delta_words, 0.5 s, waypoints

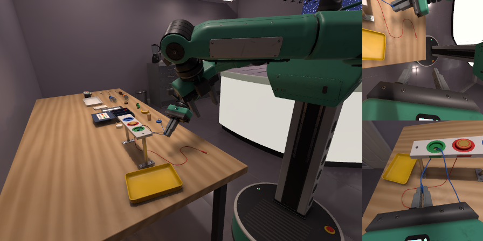R -65 334 693, -48 69 -54, -73 2 68, 6. L 68 168 521, 35 85 40, 83 -48 30, 55. Camera 432, -1 37 93, 100 3 0

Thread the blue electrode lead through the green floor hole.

R right 83 up 15 near 67 tipaway 10 cw 16 tipright 11 close 5 L left 24 down 33 away 17 tipaway 2 ccw 20 tipright 9 close 3
